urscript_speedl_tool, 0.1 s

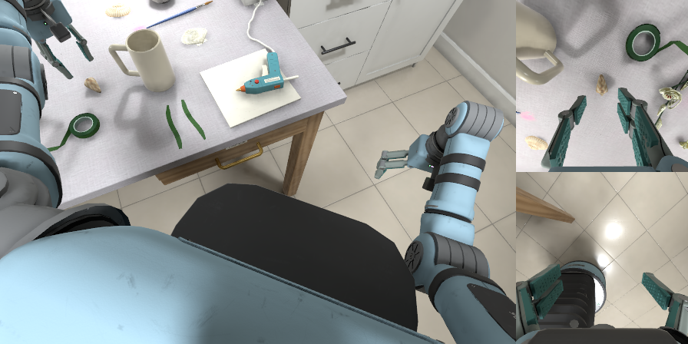R 353 611 269, 0 100 0, 93 0 -36, 120. L -427 475 512, -8 99 7, -68 0 -73, 52. Camera 1320, 0 90 43, 100 0 0

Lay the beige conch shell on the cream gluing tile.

speedl(in_tool([0.001, -0.001, 0.040, 0.00, 0.00, 0.00]), a=5) # right
rq_move(0) # right
speedl(in_tool([0.004, -0.002, 0.046, 0.00, 0.00, 0.00]), a=5) # left
rq_move(145) # left
